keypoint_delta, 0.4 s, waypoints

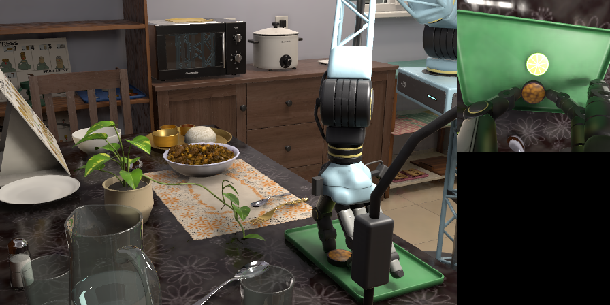R 203 472 895, 1 100 -2, 43 -2 -90, 46, tips 0 -37 176, 30 112 167, 0 33 178, -30 115 166. Base. Camera 500, 0 30 95, 100 1 0

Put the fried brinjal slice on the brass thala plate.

R499461502506499486493499513t500502500i500504496m500496499r500498501 B500500500
